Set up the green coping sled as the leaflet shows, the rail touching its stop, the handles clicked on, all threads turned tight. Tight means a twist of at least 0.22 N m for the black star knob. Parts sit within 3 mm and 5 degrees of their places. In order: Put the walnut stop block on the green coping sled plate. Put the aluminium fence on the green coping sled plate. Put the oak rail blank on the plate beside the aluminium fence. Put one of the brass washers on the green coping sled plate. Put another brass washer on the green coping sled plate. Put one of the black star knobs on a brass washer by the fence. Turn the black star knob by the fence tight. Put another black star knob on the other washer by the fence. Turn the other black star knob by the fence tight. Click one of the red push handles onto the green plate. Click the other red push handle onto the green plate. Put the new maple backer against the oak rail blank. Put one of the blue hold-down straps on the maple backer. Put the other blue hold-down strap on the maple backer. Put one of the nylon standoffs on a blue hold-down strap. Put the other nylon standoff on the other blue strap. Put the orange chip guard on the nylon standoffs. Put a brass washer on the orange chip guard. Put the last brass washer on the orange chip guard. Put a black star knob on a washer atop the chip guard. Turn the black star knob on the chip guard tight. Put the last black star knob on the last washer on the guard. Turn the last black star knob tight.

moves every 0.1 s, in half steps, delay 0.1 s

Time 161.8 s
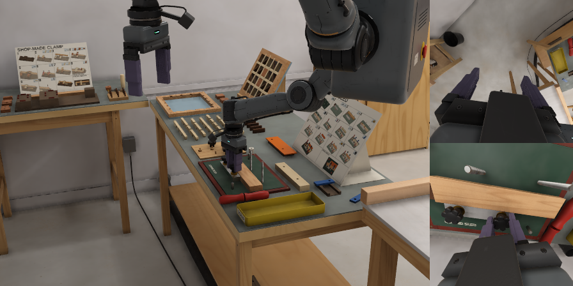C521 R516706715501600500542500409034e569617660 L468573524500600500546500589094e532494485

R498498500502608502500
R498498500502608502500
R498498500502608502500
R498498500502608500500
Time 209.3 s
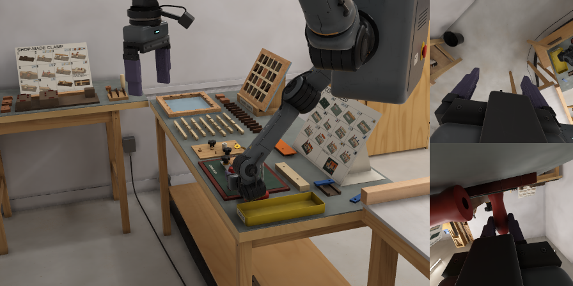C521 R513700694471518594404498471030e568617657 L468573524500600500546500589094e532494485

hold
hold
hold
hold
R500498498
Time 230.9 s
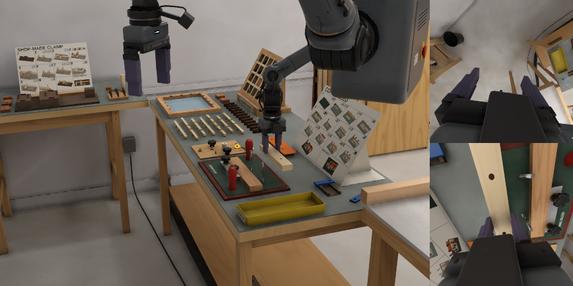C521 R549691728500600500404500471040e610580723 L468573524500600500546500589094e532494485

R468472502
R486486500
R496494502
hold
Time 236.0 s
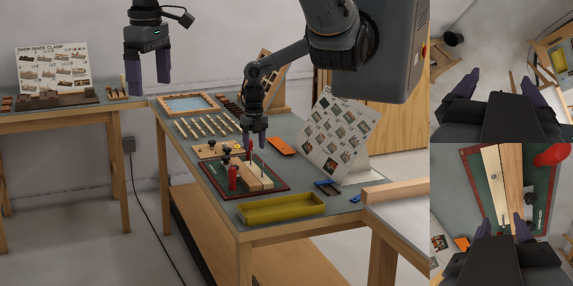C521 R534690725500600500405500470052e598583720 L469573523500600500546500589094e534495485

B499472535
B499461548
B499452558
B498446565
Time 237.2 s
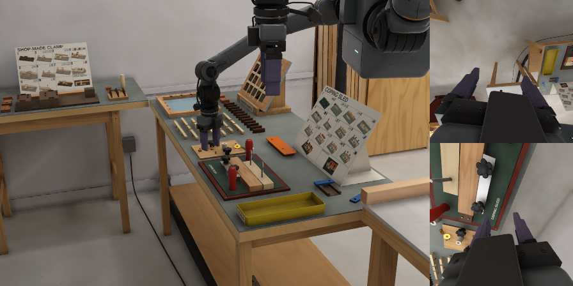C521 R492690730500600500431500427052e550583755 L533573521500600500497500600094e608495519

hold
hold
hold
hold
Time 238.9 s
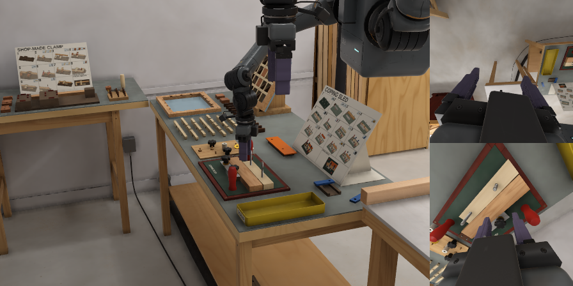C521 R531692706500600500478500402048e559585764 L534573521500600500496500600094e609494520

R586504448500468500500
R588504447498466499500
R588504447498466499500
R589504450500468500500
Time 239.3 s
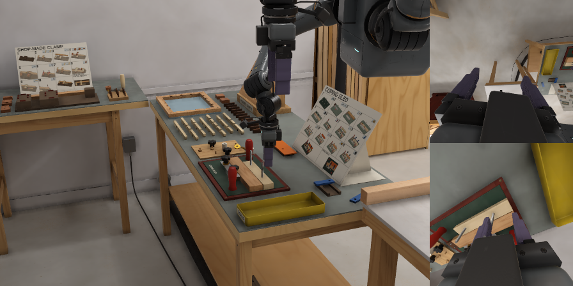C521 R551692694500600500504500400048e558590761 L534573521500600500496500600094e609494520

R590506448500468500500
R591504451501468498500
R592504456501468498500e486540453
R594504462500470500500e490542453
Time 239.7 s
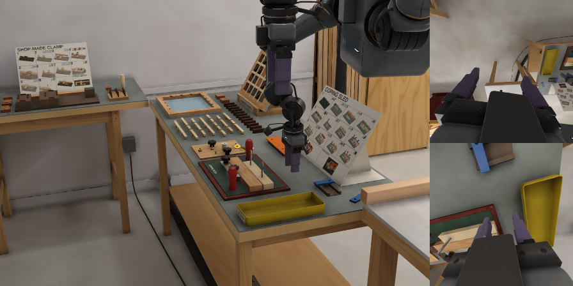C521 R571693684500600500528500404048e556599752 L534573521500600500496500600094e609494520

R595504467500470500500
R599504472500472500500
R601504478500474500500
R602502483500474500500
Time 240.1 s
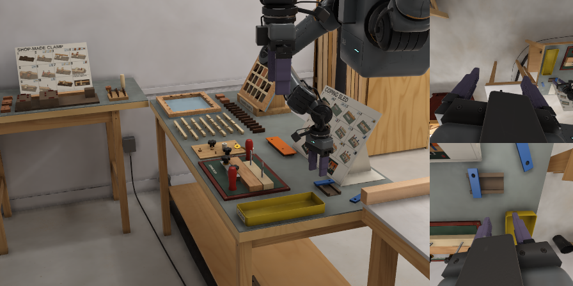C521 R593694677500600500549500413048e557611740 L534573521500600500496500600094e609494520

R602504488500476500500
R598512490500478500500
R588524491501480498500e531544451
R564542493501486498500e497514454
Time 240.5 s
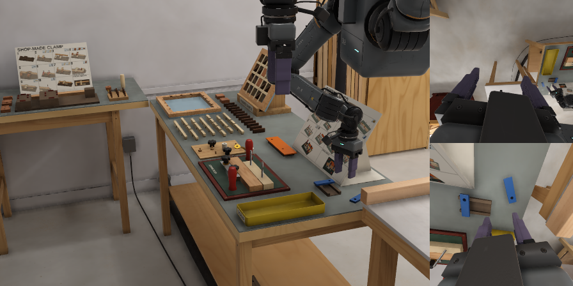C521 R615696674500600500564500423048e565622729 L534573521500600500496500600094e609494520

R537558496500492500500
R513558501500496500500
R502546501e473490471
R497528501e490494494
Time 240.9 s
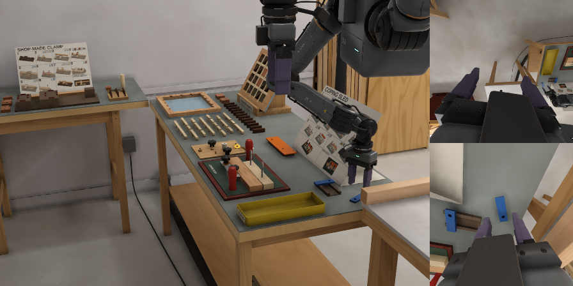C521 R623708673499600500569501427048e559621719 L534573521500600500496500600094e609494520

R498512499e499498509
R498504499e500498507
Re498498503
hold
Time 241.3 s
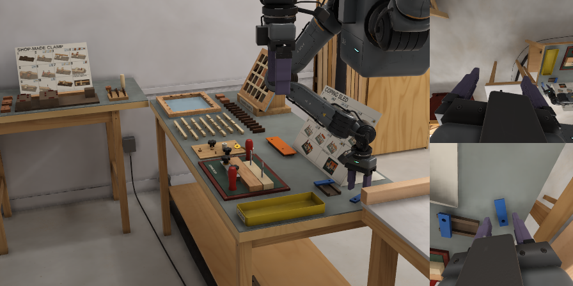C521 R622711673500600500568500427048e559621721 L534573521500600500496500600094e609494520

hold
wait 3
R503500499
hold
hold
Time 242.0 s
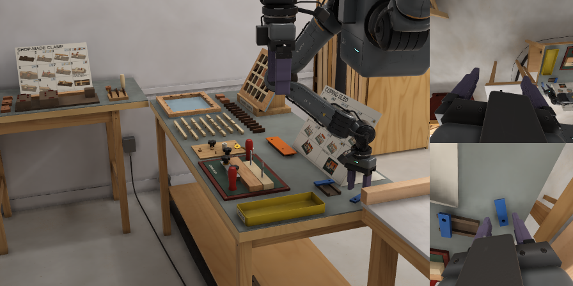C521 R623711673500600500568500427048e559621721 L534573521500600500496500600094e609494520

hold
R503516499e503502499
R504532498500502500500e507506500
R504534500e507506500
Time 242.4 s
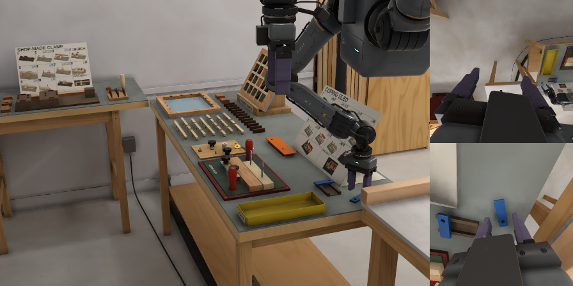C521 R623713673500600500568500427048e560622721 L534573521500600500496500600094e609494520

R502526501e504504498
R500514500e501502498
hold
hold
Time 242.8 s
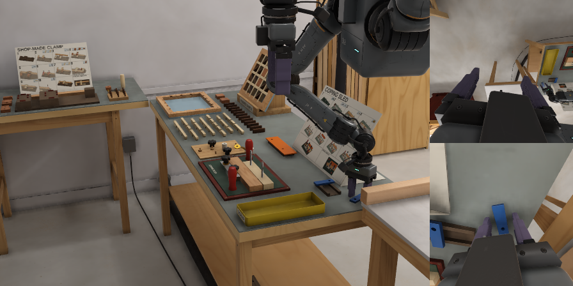C521 R623718673500600500568500426048e561623720 L534573521500600500496500600094e609495520

R500500500500500500460
R500500500500500500460
R500500500500500500460
hold
R500500500500500500460
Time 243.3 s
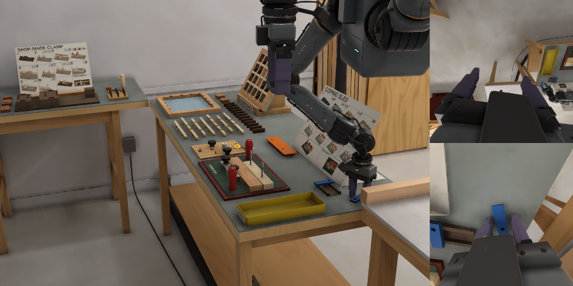C521 R623718673500600500568500426028e561622720 L534573521500600500496500600094e609495520

R500500500500500500472
hold
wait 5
R497480498500502500500e509498528
R491462499500508500500e521496556
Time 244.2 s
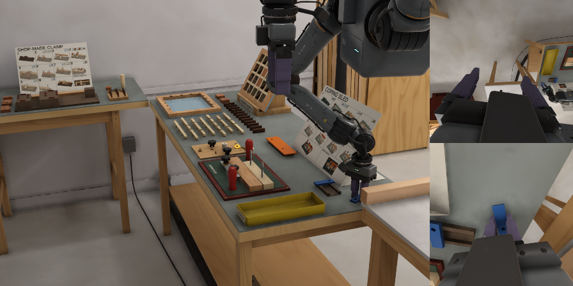C521 R623716673500600500567500426023e562622723 L534573521500600500496500600094e609495520

R477466503500520500500e520492560
R465478500500530500500e516490556
R457486498499536502500e518490549
R456490500499538502500e519490543
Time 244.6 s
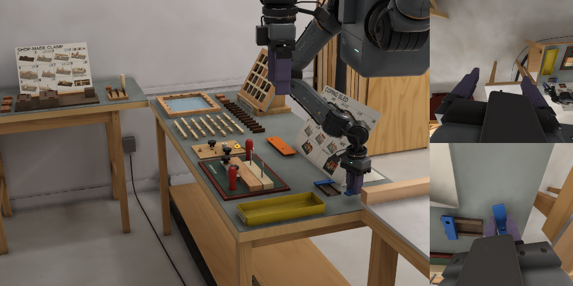C521 R616711673500600500550500414023e566620736 L534573521500600500496500600094e609495520

R458492501500538500500e519490539
R456492500500538500500
R459494499500536500500
R459494499500536500500
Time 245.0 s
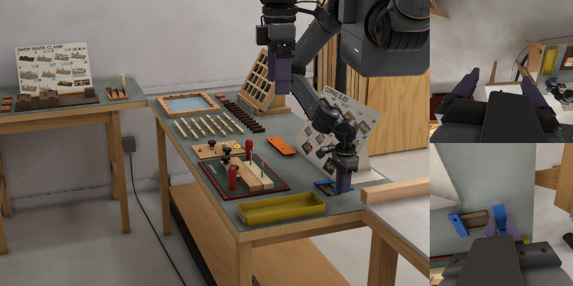C521 R607709673500600500524500403023e571619744 L534573521500600500496500600094e609495520

R458492501500536500500
R460492502502536501500
R461492503502538501500
R461494503500538500500
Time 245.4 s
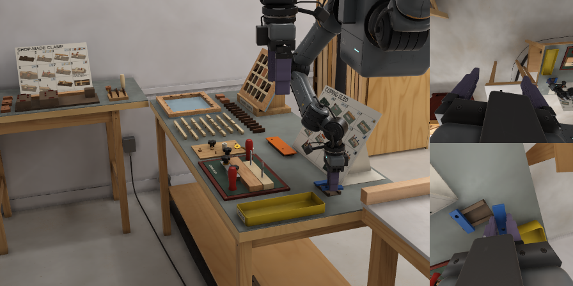C521 R598707674500600500495500400023e576619748 L534573521500600500496500600094e609495520

R463494504500536500500
R465492505500536500500
R465492505499538502500
R466494506500538500500
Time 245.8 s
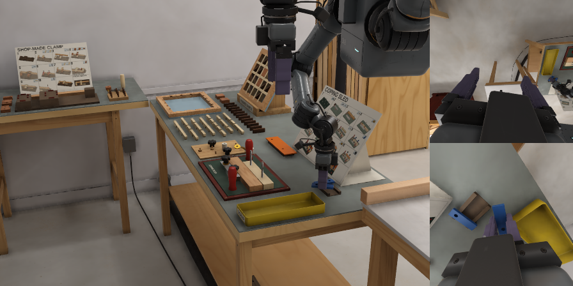C521 R589706675500600500466500406023e579618750 L534573521500600500496500600094e609495520

R468494507500536500500
R468492507500536500500
R470492508500536500500
R472492509500536500500e496496502
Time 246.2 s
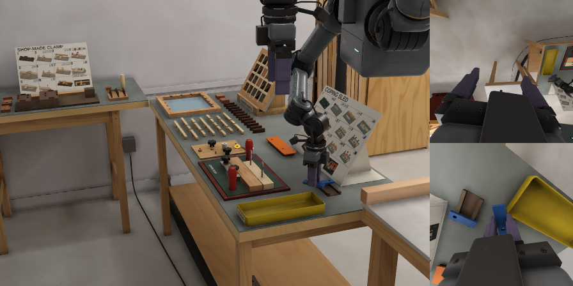C521 R583704676500600500441500419023e580618752 L534573521500600500496500600094e609495520

R472492509502536501500e487492502
R471492511502538501500e492492502
R473494510500538500500e499496506
R476494509500534500500e503498506
